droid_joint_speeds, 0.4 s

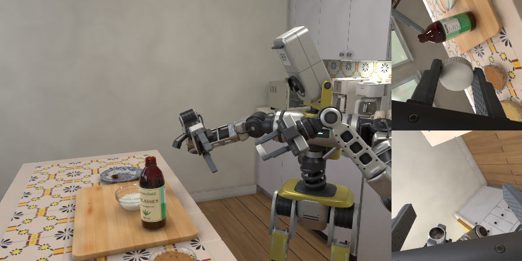R joints -5 67 32 126 -72 69 90, 391 -270 222, 53 68 -51, -59 -13 -79, 110. L joints 65 12 -40 115 -114 79 74, 413 -89 279, 29 -83 -48, 29 55 -78, 38. Torso joints 421. Camera 1367 199 568, -86 -46 -22, -47 88 -2

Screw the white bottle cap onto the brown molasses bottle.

[-0.09, 0.08, 0.16, 0.01, -0.43, 0.28, -0.57, 0.00, 0.02, -0.04, 0.00, 0.18, -0.33, 0.22, 0.84, 0.74, 0.000]
